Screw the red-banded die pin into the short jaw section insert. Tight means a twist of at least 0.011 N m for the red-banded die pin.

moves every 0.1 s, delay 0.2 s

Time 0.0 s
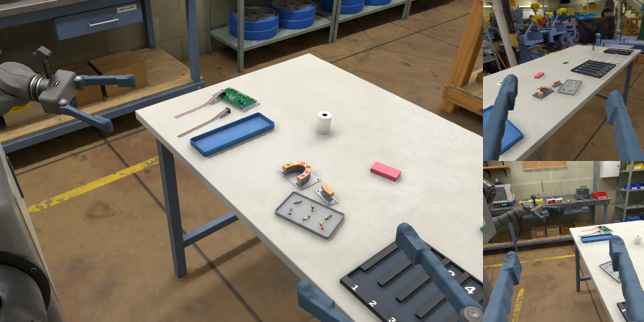C537 R528593329451507587587491549124e502641241 L435619459598507479478525406124e323634407

hold
L501499500
L504498501499500498500
L509494502498499496500e505504503
L515490504496499493500e508507505
L521484507495498490500e512509508
L528480509493497487500e517513511
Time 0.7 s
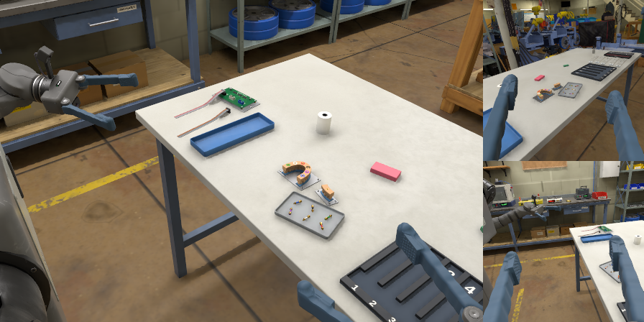C537 R528593329451507587587491549124e502641241 L436617460598504480479524405124e324635407

L533475511490496484500e521515513
L538471513487496482500e526517515
L542467516484496481500e530518518
L546465519482496481500e535518521
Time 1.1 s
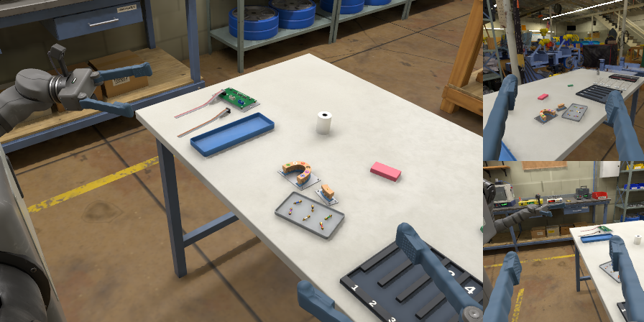C537 R528593329451507587587491549124e502641241 L448609463597484484487516402124e331640413

L549465521479496481500e539518523
L552466523475496482500e542516524
L556469523472497484500e545514526
L561474522469498487500e548511528
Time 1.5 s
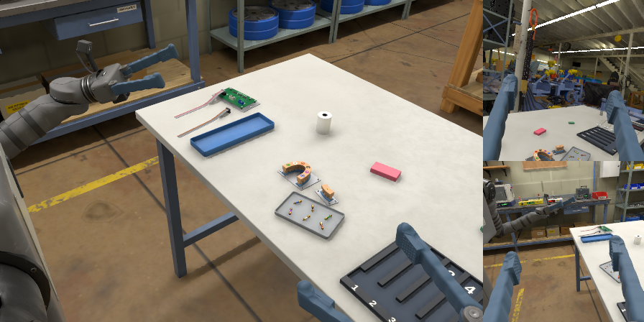C537 R528593329451507587587491549124e502640241 L465597470591460495492495400124e344646421

L567482520467499491500e550507529
L572490516466501496500e552503530
L577499509466502501500e552498531
L580507501467503506500
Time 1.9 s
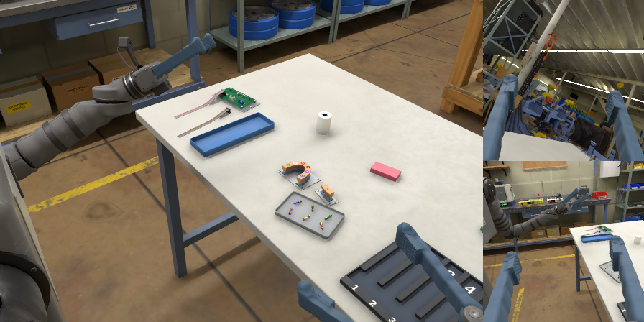C537 R528593329451507587587491549124e502640241 L487589477585450513489459409124e362649431

L582517491468504511500
L581526482471505516500e549483532
L576534474474505520500e547479532
L569541468478505525500e545475531
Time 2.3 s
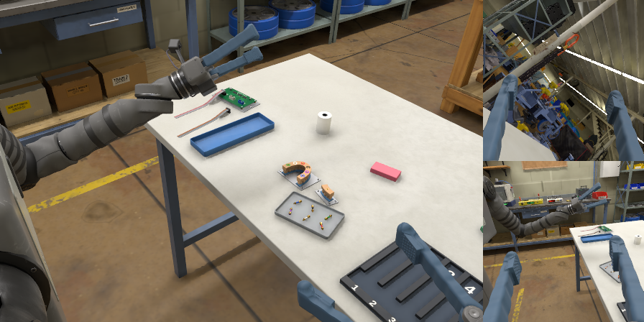C537 R528593329451507587587491549124e502640241 L515593475590465525491428431124e380646441

L560546463482505528500e542471531
L549551462485504530500e539468530
L536553464489503531500e535466528
L524553468493502531500e531465526
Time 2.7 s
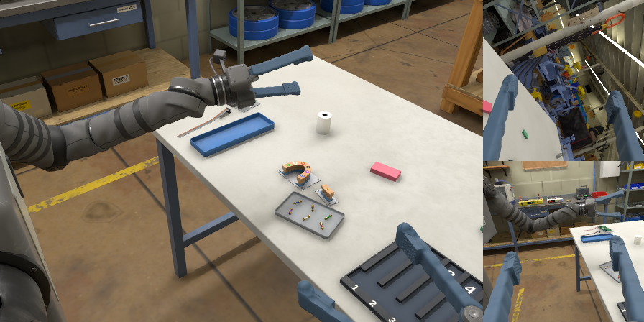C537 R528593329451507587587491549124e502640241 L537608464597499525511414450124e396639450

L513551473497502531500e528465523
L504548479499501529500e525467520
L497543486501500527500e522468517
L492537492503499525500e519471515
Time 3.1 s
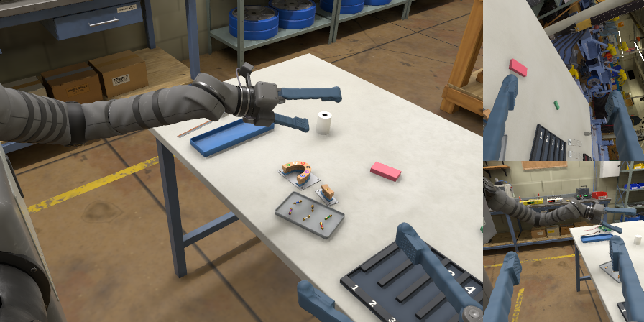C537 R528593329451507587587491549124e502640241 L544626454591534522540421455124e406628458

L489531496504499522500e517474512
L488525499504499519500e514477510
L488520501503499516500e511481508
L489515502503499513500e509485506
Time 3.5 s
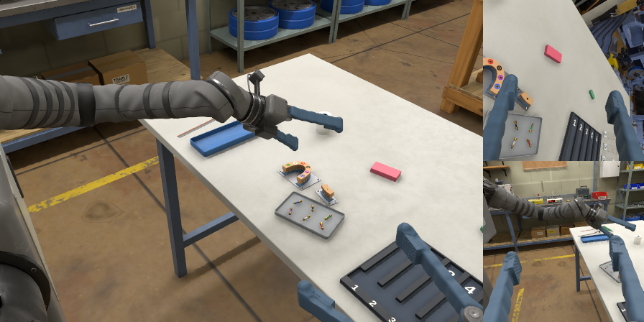C537 R528593329451507587587491549124e502641241 L540638451579555526560436452124e412619462

L492510502502499509500e506490504
L495506502
L498502501
L499501500500500501500
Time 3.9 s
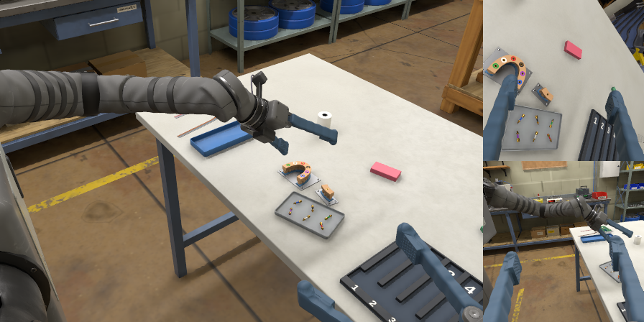C537 R528593329451507587587491549124e502641241 L537642452572563528568445451124e414615464

hold
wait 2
L501504496498498503460
L503509491496496506460
L505515483492494511460
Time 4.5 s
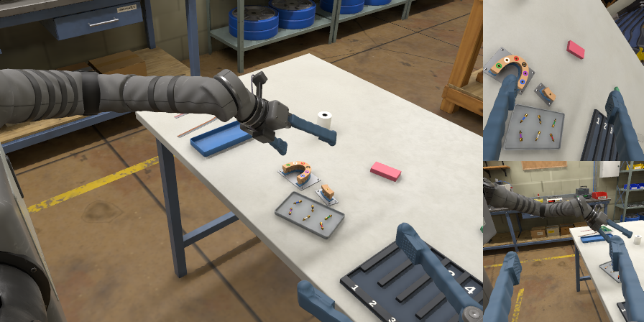C537 R528593329451507587587491549124e502641241 L537642452571564529568446451124e414615464

L506520478490492514460
L506522475489490516460
L506524474488490517460
L506524474488490518460
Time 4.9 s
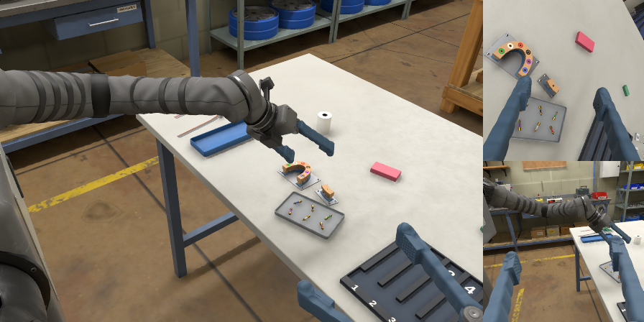C537 R528593329451507587587491549124e502641241 L539647447560575527578451462077e425615459

L505524474488490518464
L506524473488489518500
L505524473488489517500
L506523473488490517500
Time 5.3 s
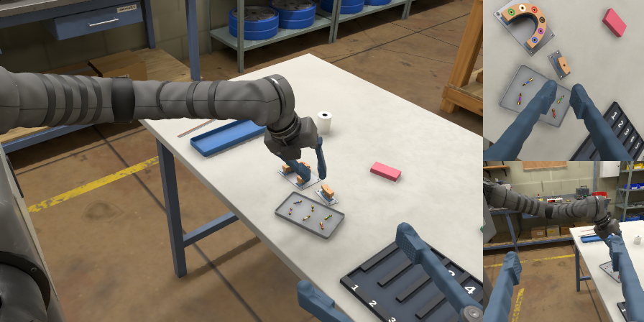C537 R528593329451507587587491549124e502640241 L540656438540589521591465478004e439613451

L505523473488490517500
L506522473488490517500
L506522474488490516500
L505519477490491514500
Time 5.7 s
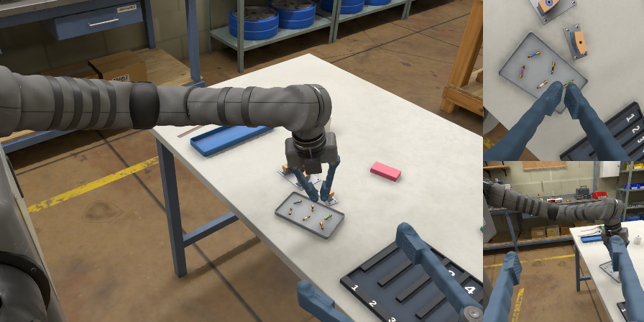C537 R528593329451507587587491549124e502640241 L542664428518598511598482494004e452611441

L504514482493493511500
L502508489496496506500
hold
L500501499
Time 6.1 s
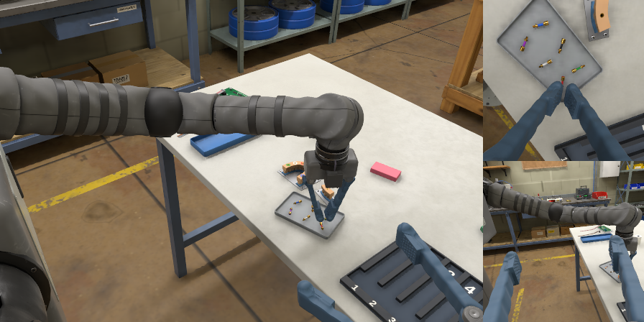C537 R528593329451507587587491549124e502640241 L544670421501600501600499505004e461609431

hold
hold
L499509505
L498517509500499500500
